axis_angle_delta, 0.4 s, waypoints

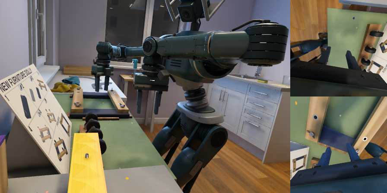R 421 -164 144, 0 -1 -100, -82 -58 0, 49. L 314 262 170, 0 0 -100, 99 -15 0, 49. Base. Camera 541 867 370, -32 -92 -23, -95 31 11

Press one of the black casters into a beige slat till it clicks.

right position: 3.5 11.1 0.8; rotation: 0.00 0.00 1.00 26.2
left rotation: 0.95 0.11 0.30 0.2
